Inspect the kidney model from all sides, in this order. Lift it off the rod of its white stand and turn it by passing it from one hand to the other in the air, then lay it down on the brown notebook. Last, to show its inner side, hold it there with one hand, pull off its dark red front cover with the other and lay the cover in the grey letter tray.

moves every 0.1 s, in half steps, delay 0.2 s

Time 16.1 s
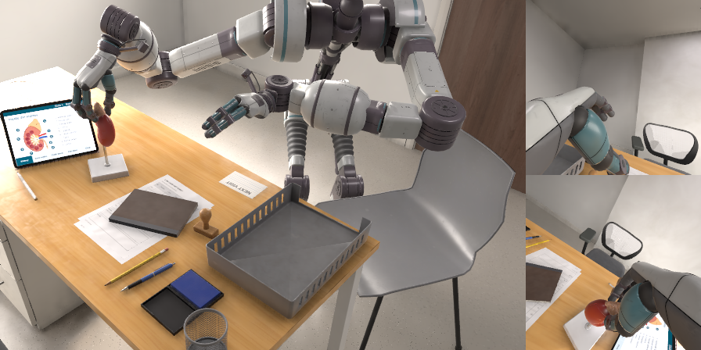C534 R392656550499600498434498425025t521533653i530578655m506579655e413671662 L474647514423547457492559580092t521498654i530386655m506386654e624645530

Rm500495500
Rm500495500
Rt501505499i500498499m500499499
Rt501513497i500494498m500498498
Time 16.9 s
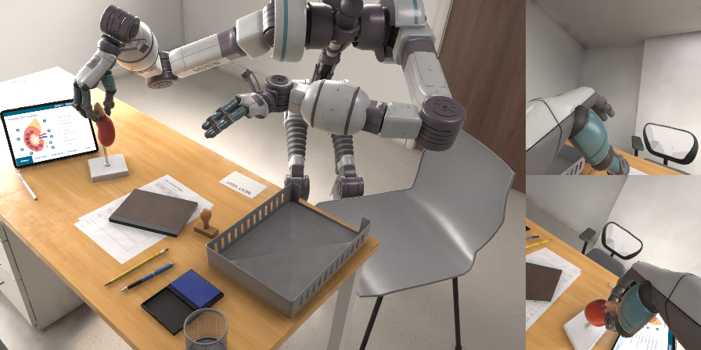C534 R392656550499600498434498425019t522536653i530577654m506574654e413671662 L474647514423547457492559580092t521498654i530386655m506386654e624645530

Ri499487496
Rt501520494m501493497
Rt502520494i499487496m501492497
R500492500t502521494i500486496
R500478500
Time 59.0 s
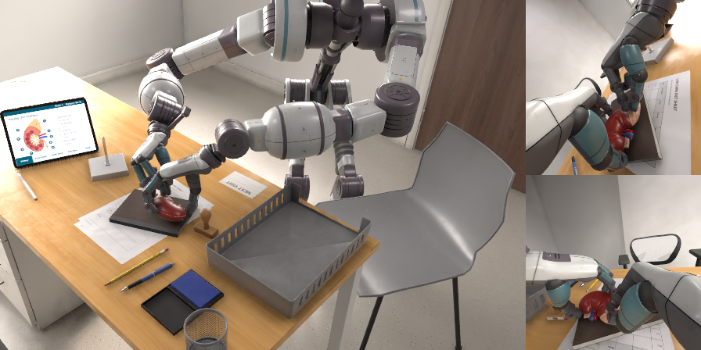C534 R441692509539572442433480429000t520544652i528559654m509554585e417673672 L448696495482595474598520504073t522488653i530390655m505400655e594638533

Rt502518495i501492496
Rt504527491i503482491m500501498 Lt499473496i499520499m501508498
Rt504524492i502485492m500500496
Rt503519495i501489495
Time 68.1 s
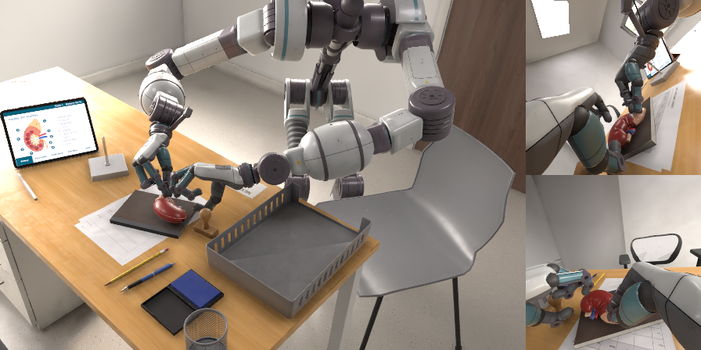C534 R442692507539572443433480429000t518546654i527558653m509554588e416674670 L457692494437574475577563491025t524474634i525410635m508446593e615636529

R505550491
hold
hold
hold
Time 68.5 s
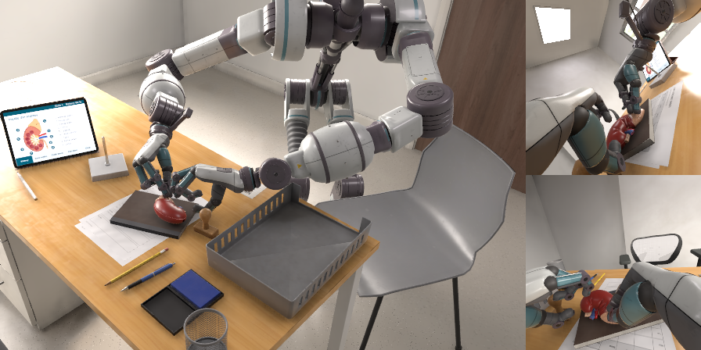C534 R442692507539572442433480429000t518546654i527558653m509554588e417674670 L457693494437573475577563490025t524474634i525410635m508446593e615636529

L497508492
L495510489
hold
L495510493
L497508494502500500500
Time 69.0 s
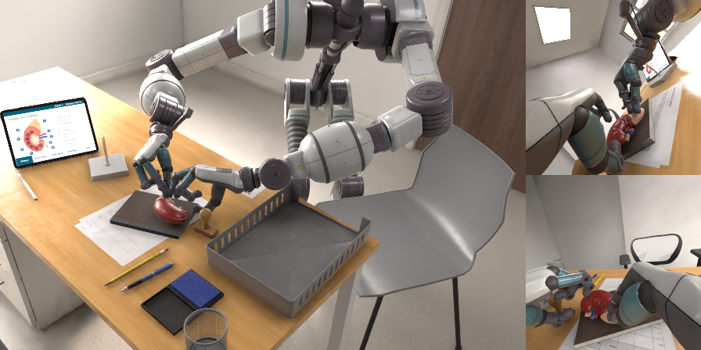C534 R442692507539572442433480429000t518546654i527558653m509554588e417674670 L457693494437573475577563490025t524474634i525410635m508446593e615635529

hold
L497508492
L494514485
L491520477e484500502
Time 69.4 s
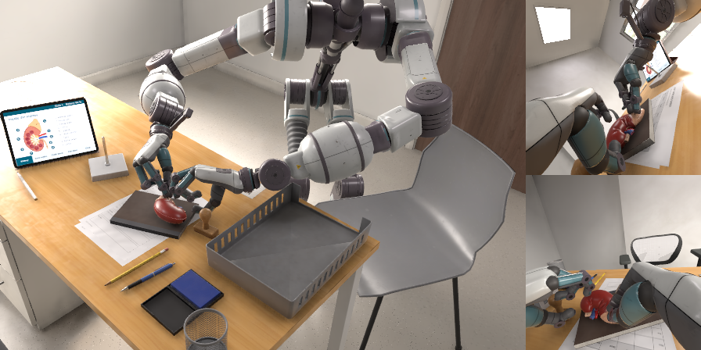C534 R442692507539572442433480429000t518546654i527558653m509554588e417674670 L457693494436573476577563490025t524474634i525410635m508446593e614635529

L489522474e482502502
L489522478e484506502
Re499502492 L488516484e488506502
L487510490e490506503
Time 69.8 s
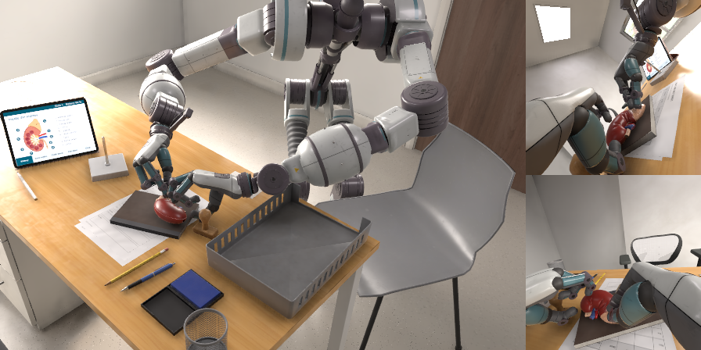C534 R442692507539572442433480429000t518546654i527558653m509554588e417674670 L455696490436573476577563490025t524474634i525410635m508446593e611635529

L489506495e490506501
L489508495e494508501
Le496506501
Lt500499499
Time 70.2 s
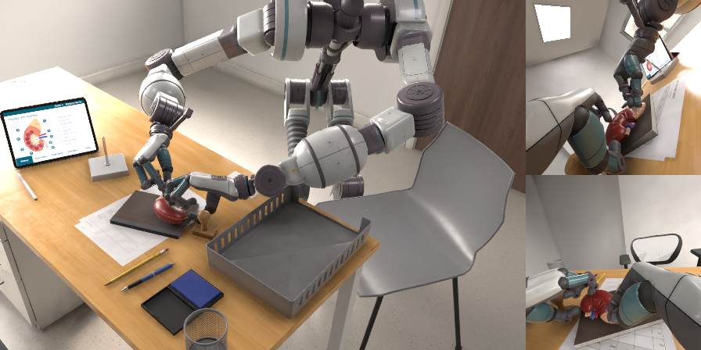C534 R442692507539572442433480429000t518546654i527558653m509554588e416673670 L454696490436573476577563490026t524474634i525410635m508446593e609636529

hold
hold
L491506495
L489506495e494504501
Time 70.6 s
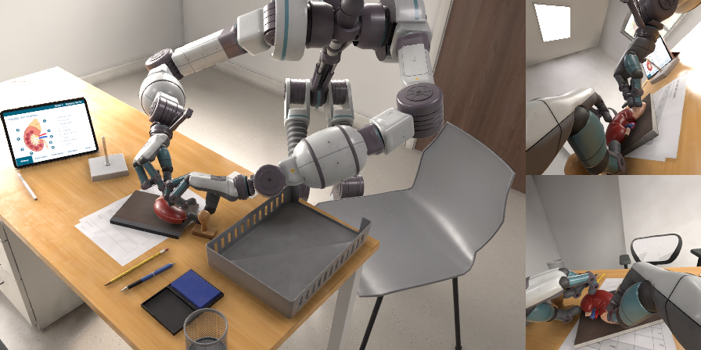C534 R442692507539572442433480429000t518546654i527558653m509554588e416673670 L454696490436573476577563490025t524474633i525410635m508446593e609637530

L490504497t500499500e496506499
L494504497e502506500
L495502495e502504500
L495500495e502502500
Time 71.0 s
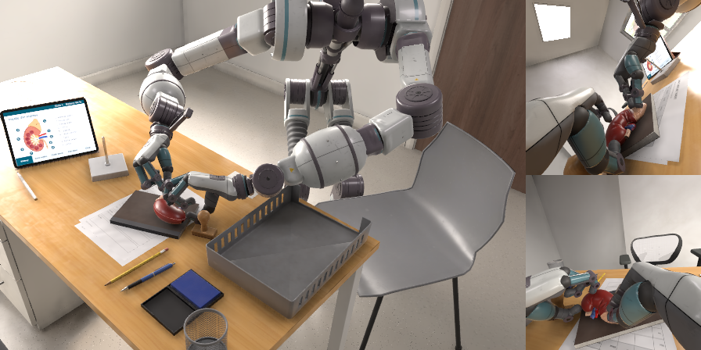C534 R442692507539572442433480429000t518546654i527558653m509554588e416673670 L453696490437573476577563490025t524474633i525410635m508446593e609637530

L496500498t501498499e506502501
L496498498e502500498
Le504500501
hold
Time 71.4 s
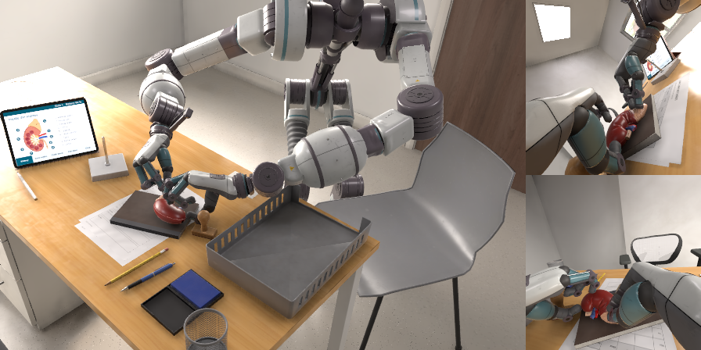C534 R442692507539572442433480429000t518546654i527558653m509554588e416673670 L453695490436573476577563490027t525475635i525410635m508446593e610638530

Lt500496497
L496502498
hold
L496500498t499495497
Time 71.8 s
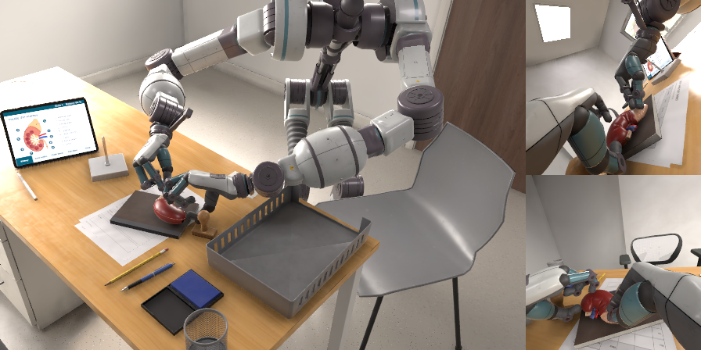C534 R442692507539572442433480429000t518546654i527558653m509554588e416673670 L453695490436573476577564490027t525475634i525410635m508446593e610639530

L496498499
L494496499t499495496
L494496499
L494496499t500494496
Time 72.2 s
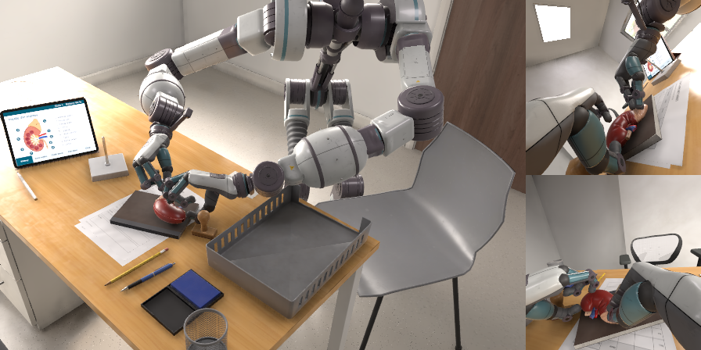C534 R442692507539572442433480429000t518546654i527558653m509554588e416673670 L453694490436573476577564490026t524475634i525410635m508446593e610638530

L494496499
Lt501496497
Lt501499500
Lt500501501
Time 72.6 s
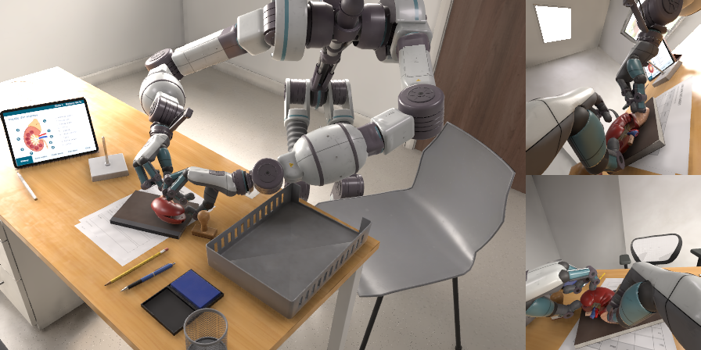C534 R442692507539572442433480429000t518546654i527558653m509554588e416673670 L452692491436573476577564490021t524470630i525410635m508446593e610637530

hold
L497508494500500498500t500502501
R503546492 L495508493501498490500t500503502
R503540492 L493508493502496482500
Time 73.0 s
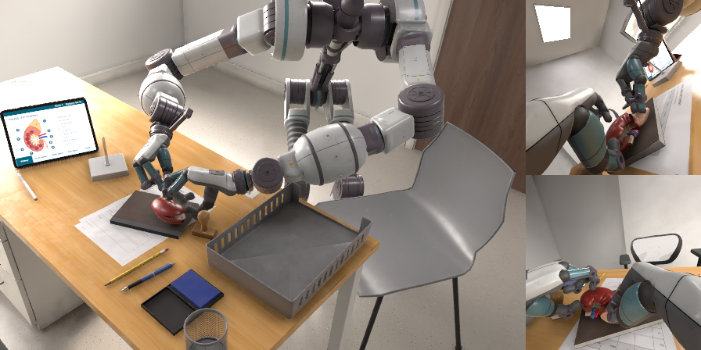C534 R442692507539572442433480429000t518546654i527558653m509554588e416673670 L452693491437573476577563490022t524471631i525410635m508446593e610637530

R501536494 L491506495503496480500
R501532494 L495508495502496484500
R501526494 L503508494503492492500
R501522496 L507508493504488499500
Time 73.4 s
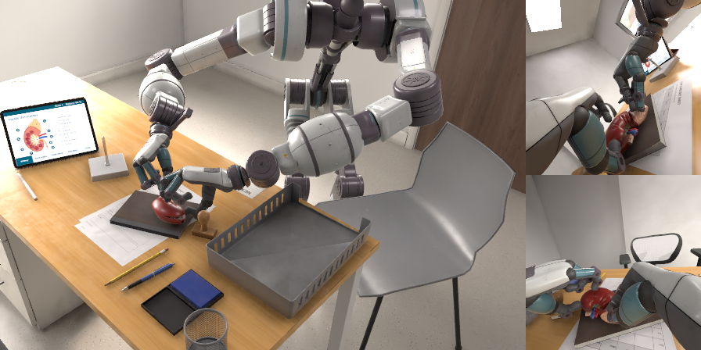C534 R442692507540572443433481429000t518546654i527558653m509554588e416673670 L452694490447581475584554493025t524473633i525410635m508446593e605625529

R501518496 L511508493504486502500
R500514498 L511506495503486504500
L513508496503486504500
L511506495503488504500
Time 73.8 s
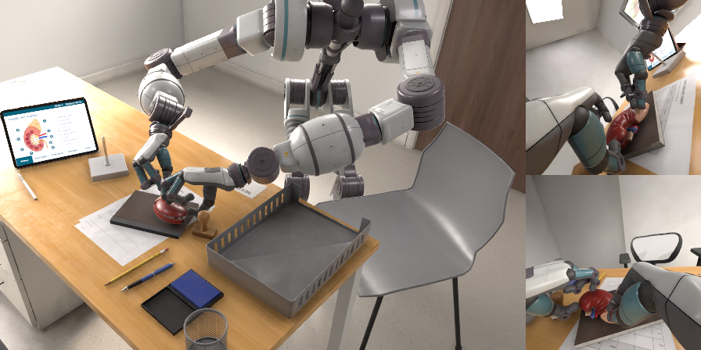C534 R442692507540573444433482428000t518546654i527559653m509554588e416672670 L454694489448581472584555502025t524473633i525410635m508446593e610634529

L507506495501494508500
R498514498 L502510496497500510500
L501514496496502512500
L501514496498502512500
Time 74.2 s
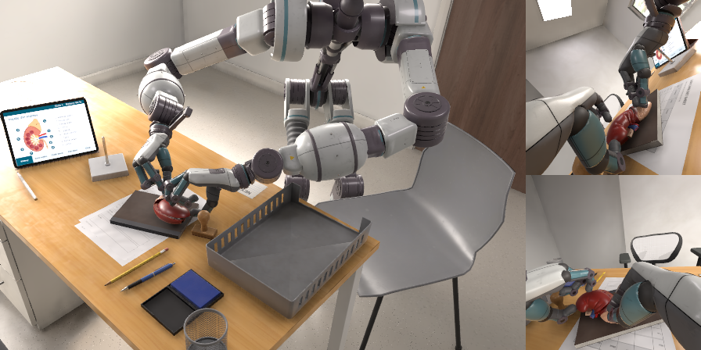C534 R442692507540573444433482428000t518546654i527559653m509554588e416672669 L456695489445578470581559506025t524473633i525410635m508446593e615646531

R500514498 L500512498498502512500
L500510498497502510500
L504508501497502508500
L510506499
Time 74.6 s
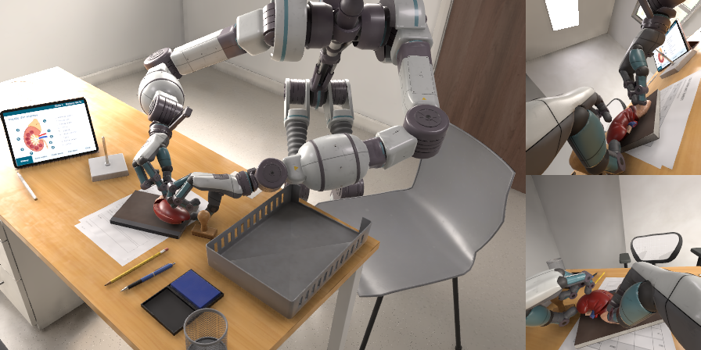C534 R442692507540573444433482428000t518546654i527559653m509554588e416672669 L456696489438573469575565504025t524473633i525410635m508446593e617656533

hold
hold
hold
hold
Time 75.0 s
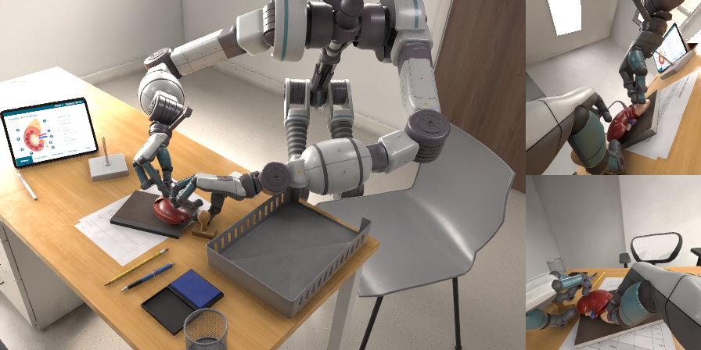C534 R442692507540573444433482428000t518546654i527559653m509554588e415672669 L457696489437572469575566503025t524473633i525410635m508446593e619658534

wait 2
L500500500
L502498502
hold
L500502500
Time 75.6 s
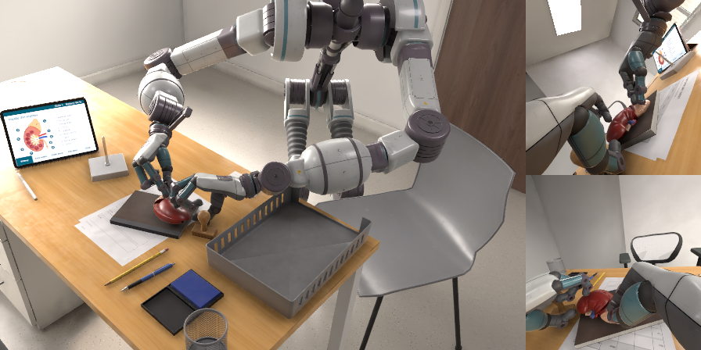C534 R442692507540573444433482428000t518546654i527559653m509554588e415672669 L457696489437572469575566503025t524473633i525410635m508446593e619658534

hold
hold
L498490504505496495500
L495478507509492489500t500502500i499498500
L493466511514488484500t499505504i498495504
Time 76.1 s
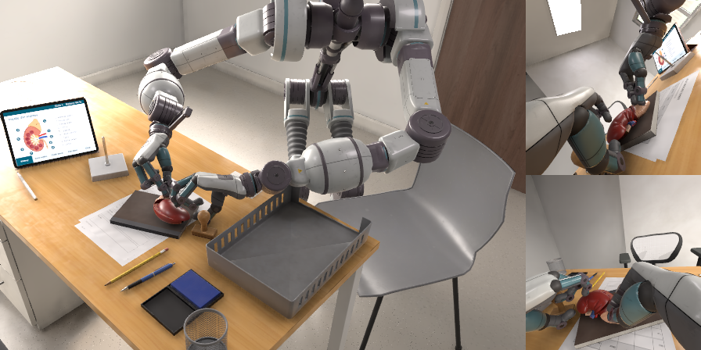C534 R442692507540573444433482428000t518546654i527559653m509554588e415672669 L458695490439573469575565505025t524473633i525410635m508446593e619657534

L491466511519486480500t498509510i498493509
L487470508521484476500t496510515i497493513
L483482504521484475500t498509515i498494515e459428489
L480492501521484475500t501508510i499491511e452454496
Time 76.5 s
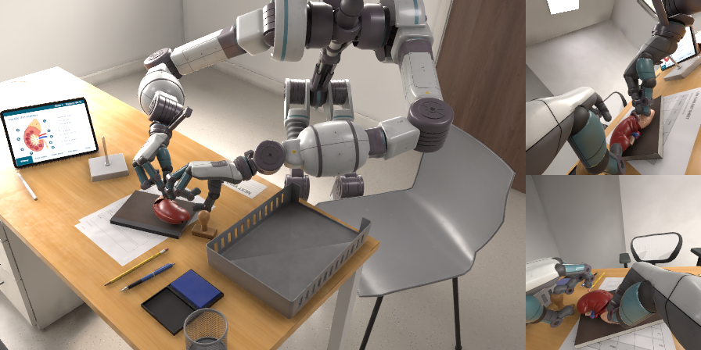C534 R442692507540573444433482428000t518546654i527559653m509554588e415672669 L456689492454585474583551522040t521484646i522401646m508446593e616642530

L480496499521484475500e449472502
L482496500519484476500i500495501e449486506
L484498500515486480500e455500508
L490502499509492489500t500502500i500499500e473508507
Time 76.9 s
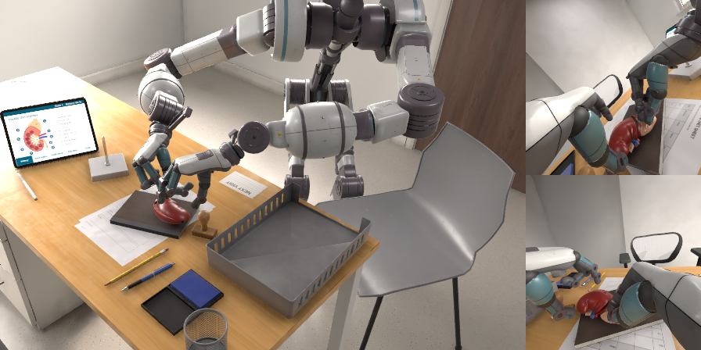C534 R442692507540573444433482428000t518546654i527559653m509554588e415672669 L453688493472594483587532537050t523489653i521393655m508446593e605636530

Lt499502500
Lt498502500
hold
hold
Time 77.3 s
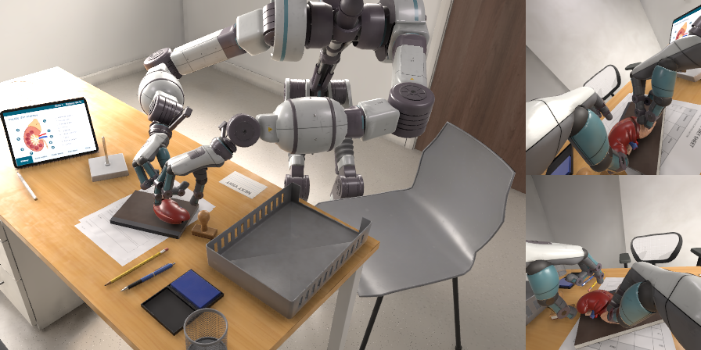C534 R442692507540573444433482428000t518546654i527559653m509554588e416672669 L453688493475596485587529540052t522491653i521392655m508446593e602637531

L498502498t500502500i501497500m500500505
Lt500509501i503490501m499497524
Lt500515501i506486501m498471551
Lt500517499i507486499m498434554
Lt500514498i505490499m499436536
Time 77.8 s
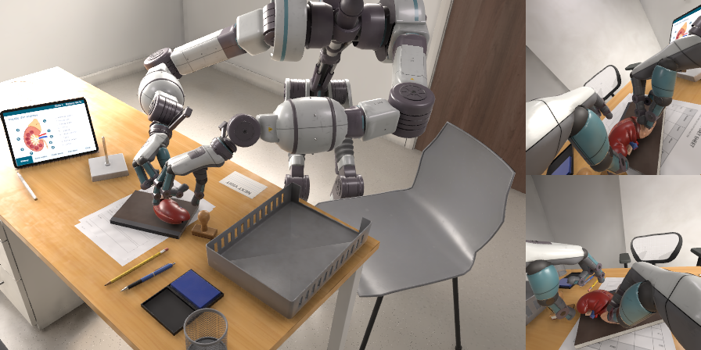C534 R442692507540573444433482428000t518546654i527559653m509554588e416672669 L453688493475596485587529540067t521500654i524382656m507442619e602637531

Li503492498m500457511
Rt503511497i500498499 Lm500480500
Lm500489500
Rt504510497i501498499
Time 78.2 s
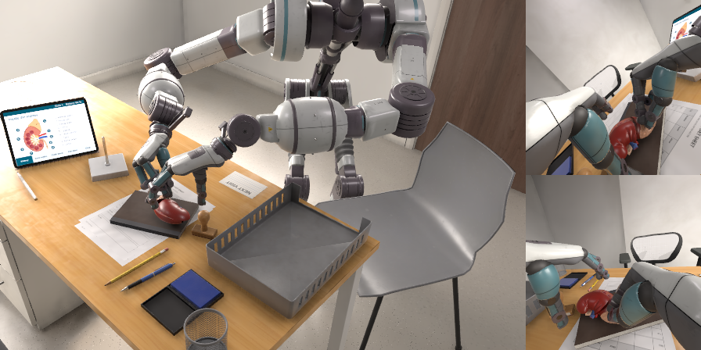C534 R442692507540573444433482428000t518546654i527559653m509554588e416672669 L453688493475596485587529540119t521514652i530371654m506375655e602637531

Lt500494502i500504501m500502500
Rt504511497i500498499 L498506498t500490502i500508501m500507500
L496510498500500498500t500488501i500510501m500511500
L497516496t500488500i500510500m500511500
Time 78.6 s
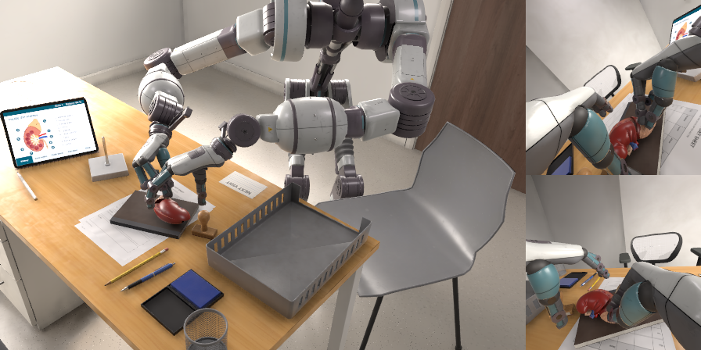C534 R442692507540573444433482428000t518546654i527558653m509554588e416672669 L453688493475596485587529540110t521507654i530377655m506376655e602637531

L495516493t500501500i500501500m499500500
Rt504512497i500498499 L495518493t500492501i500507501m500503500
L495516495t500498500i500502500
L497516496t500499499
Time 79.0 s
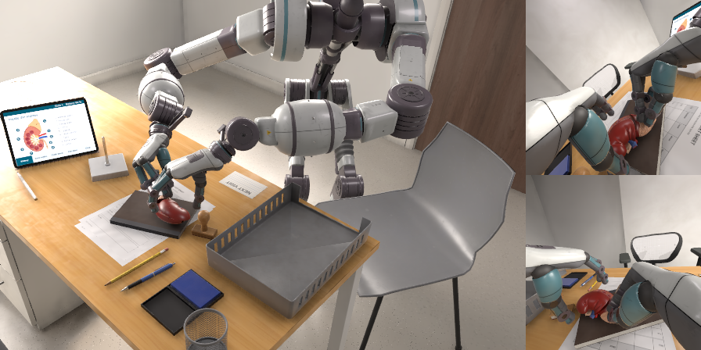C534 R442692507540573444433482428000t518546654i527558653m509554588e416672669 L452691492476596485587528540100t521502654i530382655m506380655e600638531

L497516496t500501499i500501499m500504500
L497514496500498498500t500495500i500503500
L497512496t501500500i500499500m500500499
L497508496t500500499i500499500m500501500
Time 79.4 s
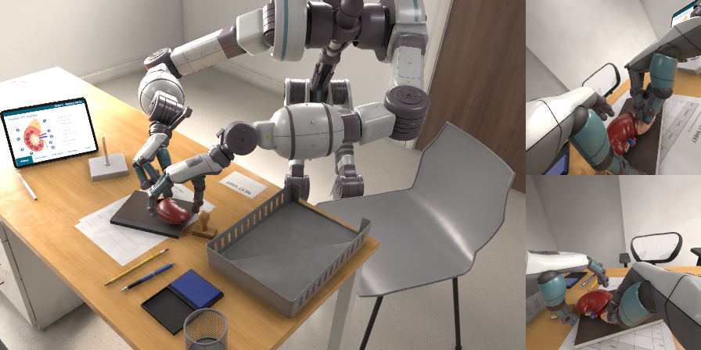C534 R442692507540573444433482428000t518545654i527558653m509554588e416672669 L451694491476596485587528541089t521496654i530388655m506386655e599640532

Lt500502500i500499500
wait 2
L499504496t500496500i500502500m500502500
L497506494500500502500i500504500m500505500
L497506494
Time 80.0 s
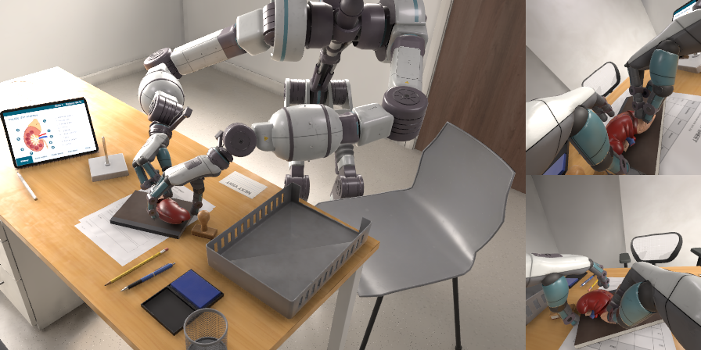C534 R442692507540573444433482428000t518545654i527558653m509554588e416672669 L451694491477596485587528541090t521497654i530387655m506387655e599640532

L497506492t500496500i500504500m500505500
Lt500499500i501500500m500500499
Lt500495500i500502500m500501500
Lt500491500i500505500m500502500
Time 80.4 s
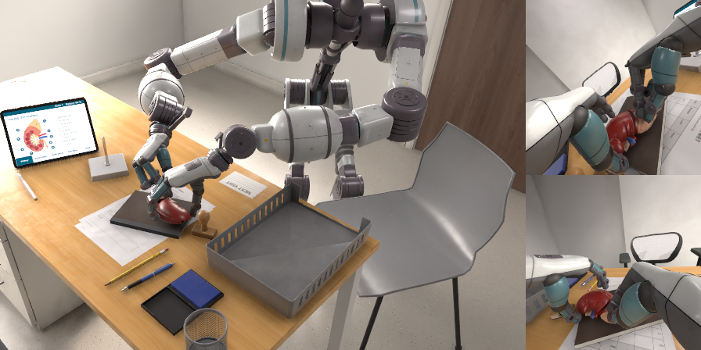C534 R442692507540573444433482428000t518545654i527558653m509554588e416672669 L451695490476596485587528541081t522493653i530391655m506392655e598641532

Lt500492500
Lt500492500i500505500m500503500
Lt501492500
hold
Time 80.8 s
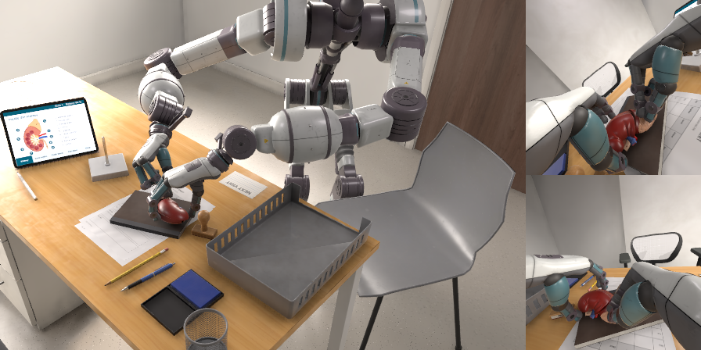C534 R442692507540573444433482428000t518545654i527558653m509554588e416672669 L451695490476596485587528541075t520490653i530394655m506394655e598641532

hold
hold
hold
hold
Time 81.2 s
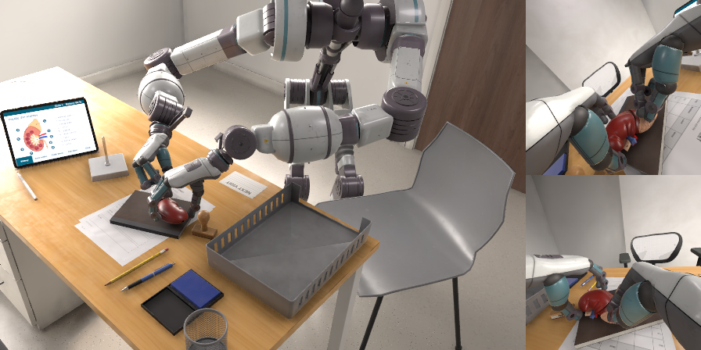C534 R442692507540573444433482428000t518545654i527558653m509554588e416672669 L451695490476596485587528540074t520489653i530394655m506395655e598641532

hold
hold
hold
hold
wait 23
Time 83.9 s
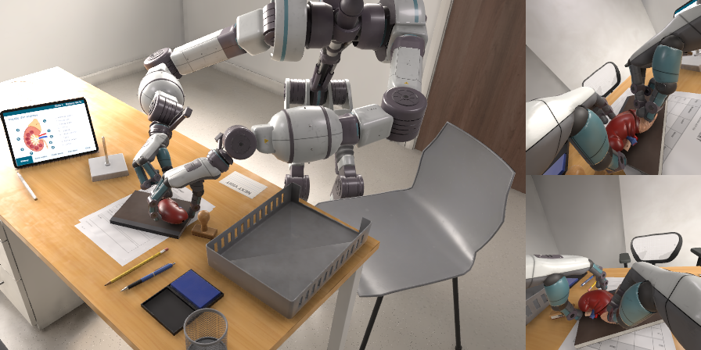C534 R442692507540573444433482428000t518546654i527558653m509554588e416672669 L451695490476596485587528540073t520489653i530395655m506395655e598641532

hold
hold
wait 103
L501502496503490504500t502494500
L505502493505480507500t501500500i500499500m500502500
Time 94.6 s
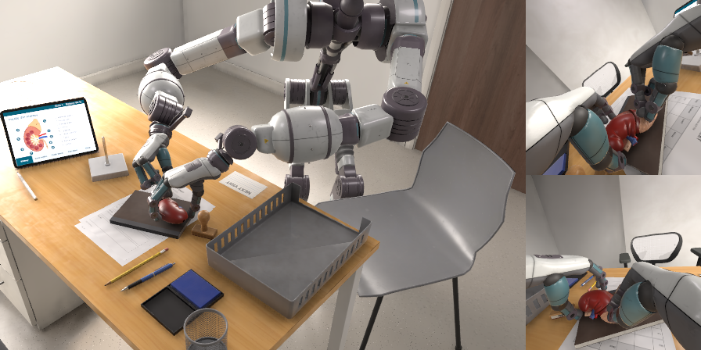C534 R442692507540573444433482428000t518546654i527558653m509554588e416672669 L451695490476596485587528541073t520488653i530395655m506395655e598641532

L507504491507474509500t502498500i500501500m500501500e510528503
L509504493505472509500t502494500i500504500m500502500e510528503
L509504495505472509500t502490500i500506500m500502500
L509504495505474507500t503489500i500506500m500503500
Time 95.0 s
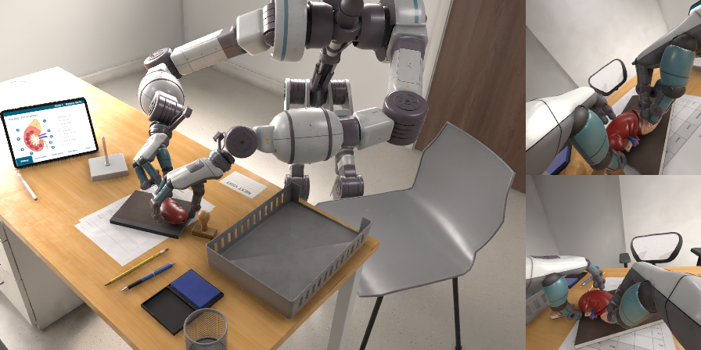C534 R442692507540573444433482428000t518546654i527558653m509554588e415672669 L453695488473595485578531555070t519487653i530397655m506396655e600645533

L504504497503484504500i500504500
L498502498502492502500
Lt503501500i500499500m500501500
Lt503499500i500500499m500502500
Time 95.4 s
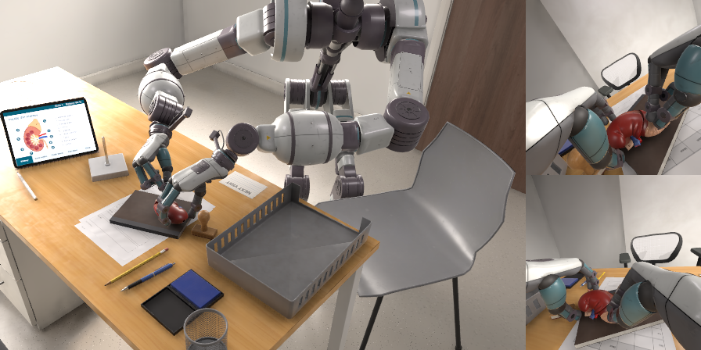C534 R442692507540573444433482428000t518546654i527558653m509554588e415672669 L454695488472595484570532564062t519483653i530401655m506399655e601650534

Lt503495500m500505500
Lt503495500m500505500
Li500500501m500505500
Lt503495500i500500501m500505500
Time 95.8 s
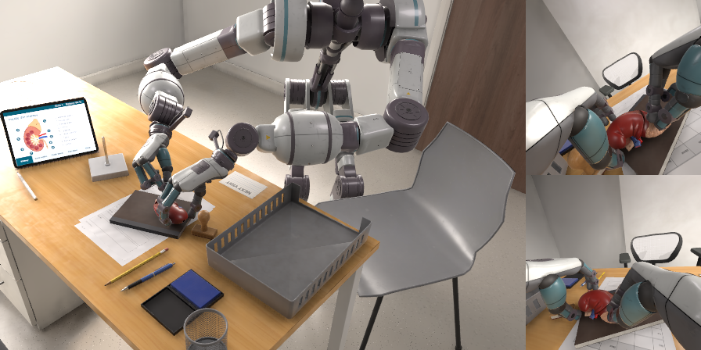C534 R442692507540573444433482428000t518546654i527558653m509554588e415672669 L454695488472595483569532565061t518483653i530401654m506402655e601650534

Lm500505500
Lm500505500
Lt503495500m500505500
Lm499505500
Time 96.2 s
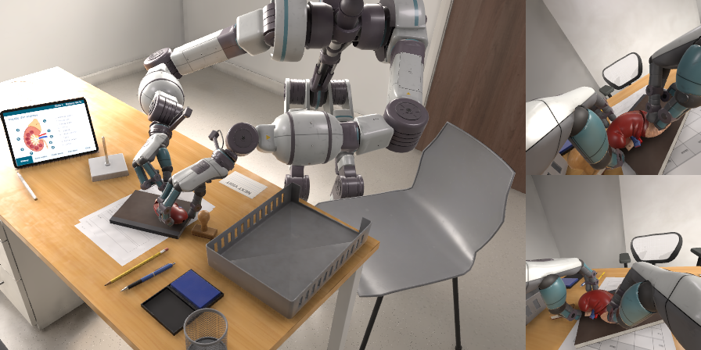C534 R442692507540573444433482428000t518546654i527558653m509554588e415672669 L454695488472595483569532565058t518483653i530401655m506408655e601650534

Lt503494500m499505500
Lm500505500
Lm500505500
Lt503494500m500505500
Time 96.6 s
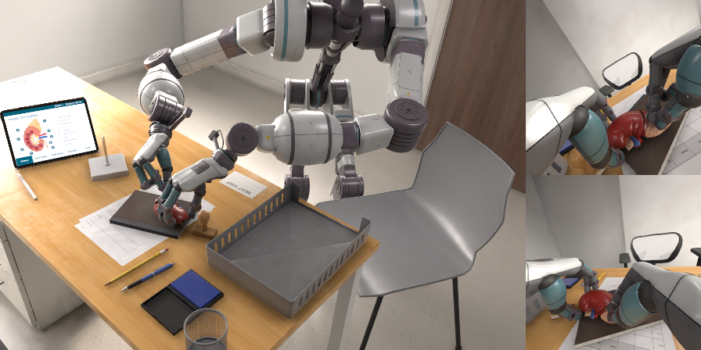C534 R442692507540573444433482428000t518546654i527558653m509554588e415672669 L454695488472595483569532565055t518483653i530400655m505415655e601650534

Lm500500499
Lt503498500m500499500
Lt504494499i500503499m500502499
Lt504489499i500506499m500505499
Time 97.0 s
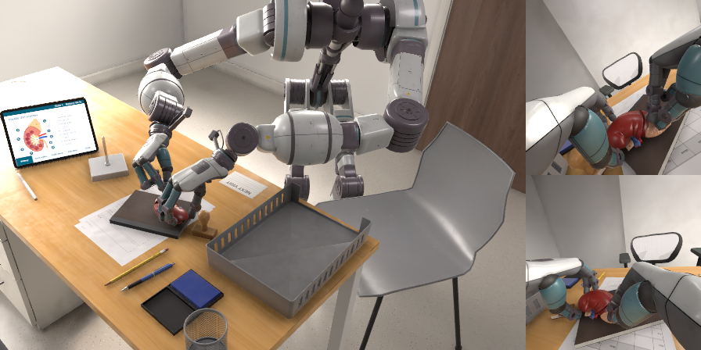C534 R442692507540573444433482428000t518546654i527558653m509554588e415672669 L454695488472595483569532565053t518482653i530401655m505417654e601650534

Lt504485498i500508499m500506498
hold
Lt504486499i500507500m501504500
L496502501
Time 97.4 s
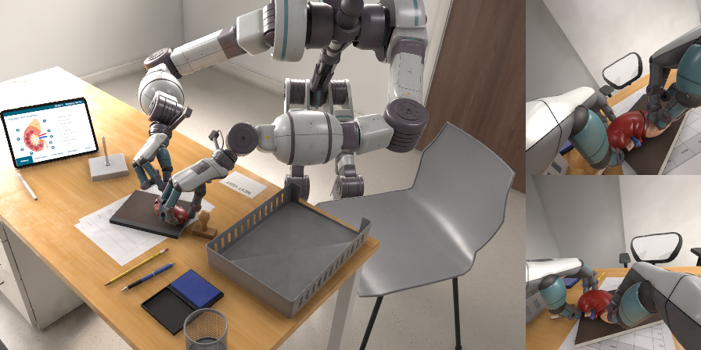C534 R442692507540573444433482428000t518546654i527558653m509554588e415672669 L454695487472595483569532565046t518479653i530404654m505421653e601650534

Li500507500
Li500507499m500503499
Lt503490499i500505499m500502499
Lt501497500i500502500m500501500
L498504500t500501500i500499500m500499500
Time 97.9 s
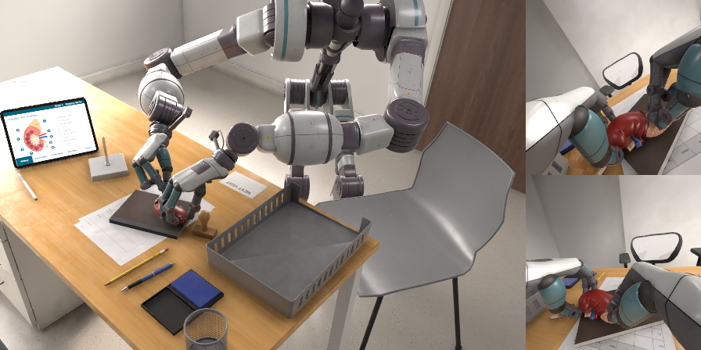C534 R442692507540573444433482428000t518546654i527558653m509554588e415672669 L454695487472595483569532565045t518479653i530404654m506422654e601650534

hold
Lt500501500i500499500m500498500
Lt500501500i500499500
Lt500504500i500497500m500496500
Lt501506500i500493500m500490500
